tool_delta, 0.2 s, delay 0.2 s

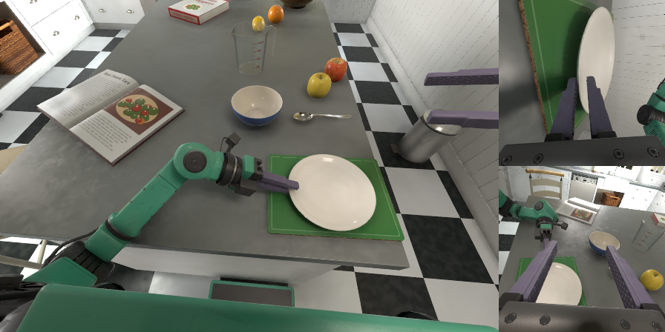R 278 194 256, -90 26 34, 32 -12 94, 70. L 94 422 229, 88 47 0, 47 -88 3, 13. Camera 452, 0 82 57, 100 0 0

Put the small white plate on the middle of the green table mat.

R475517579508484493491 L500500500
